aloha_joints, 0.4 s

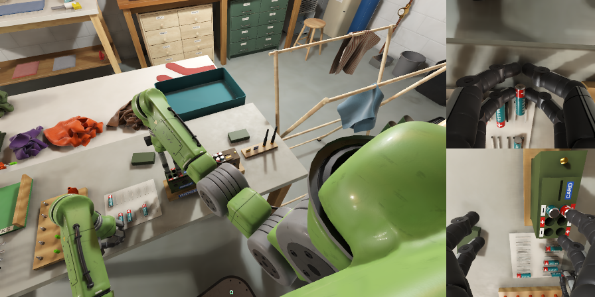R joints -9 13 56 39 124 142 -37, 580 -117 995, -1 0 -100, -99 17 1, 105, tips 18 -58 147, 18 63 145, -18 58 146, -18 -58 146. L joints -5 -10 39 77 49 -134 -44, 467 166 869, 0 0 -100, 15 99 0, 0, tips 18 9 145, 18 -7 144, -18 -13 146, -18 13 146. Torso joints 781. Base. Camera 94 -40 1622, 52 -34 -78, -54 -84 0
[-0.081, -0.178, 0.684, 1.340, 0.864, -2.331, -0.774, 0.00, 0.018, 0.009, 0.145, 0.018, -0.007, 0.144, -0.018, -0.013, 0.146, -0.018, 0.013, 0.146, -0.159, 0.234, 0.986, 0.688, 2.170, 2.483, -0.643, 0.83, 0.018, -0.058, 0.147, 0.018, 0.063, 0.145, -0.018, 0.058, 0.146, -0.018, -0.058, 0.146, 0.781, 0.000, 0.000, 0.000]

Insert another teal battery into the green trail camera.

[-0.105, -0.144, 0.894, 1.161, 1.098, -2.559, -0.492, 0.00, 0.018, 0.007, 0.144, 0.018, -0.006, 0.143, -0.018, -0.004, 0.143, -0.018, 0.004, 0.143, -0.157, 0.215, 0.960, 0.726, 2.198, 2.446, -0.616, 0.77, 0.018, -0.058, 0.147, 0.018, 0.054, 0.148, -0.018, 0.058, 0.147, -0.018, -0.058, 0.146, 0.780, 0.000, 0.000, 0.000]
